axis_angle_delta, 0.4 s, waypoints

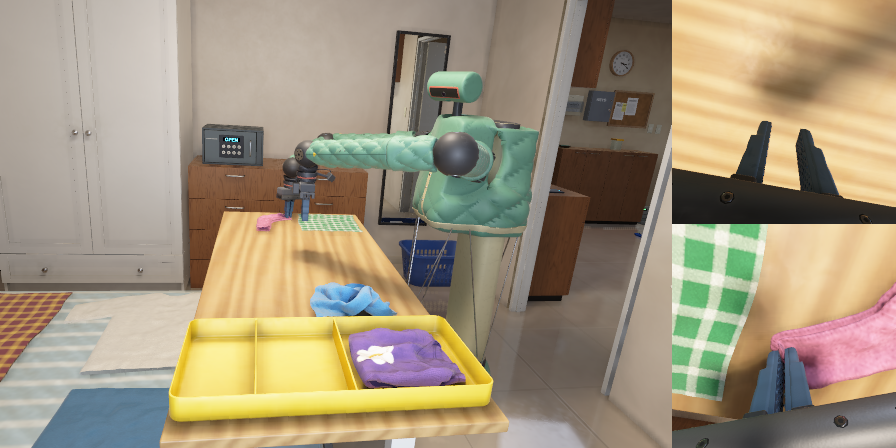R 725 -107 15, 6 3 -100, 87 50 7, 4. L 700 347 138, 0 1 -100, 1 100 1, 26. Base. Camera 855 1827 546, -17 -95 -28, -99 16 7

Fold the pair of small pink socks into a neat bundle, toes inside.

right position: 0.1 0.1 0.4; rotation: -0.54 -0.22 0.81 1.2; gripper: 0.5
left position: 0.0 0.0 0.0; rotation: 0.90 -0.40 -0.13 0.1
base: 0.0 0.0 0.0
